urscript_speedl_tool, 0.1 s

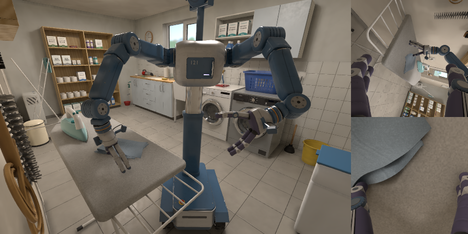R -248 401 573, 16 98 10, 68 -3 -73, 126, tips 0 -83 141, 12 90 139, -12 90 139. L 176 244 500, -91 40 -4, -40 -92 -1, 126, tips 0 76 146, 12 -74 147, -12 -74 147. Camera 1296, 0 34 94, 100 0 0

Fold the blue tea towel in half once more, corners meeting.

speedl(in_tool([0.000, 0.000, 0.000, 0.00, 0.00, 0.00]), a=5) # right
rq_move(0) # right
set_thumb([0.000, 0.000, 0.000]) # right
set_index([0.000, 0.000, 0.000]) # right
set_middle([0.000, 0.000, 0.000]) # right
speedl(in_tool([0.000, 0.000, 0.000, 0.00, 0.00, 0.00]), a=5) # left
rq_move(0) # left
set_thumb([0.000, 0.000, 0.000]) # left
set_index([0.000, 0.000, 0.000]) # left
set_middle([0.000, 0.000, 0.000]) # left
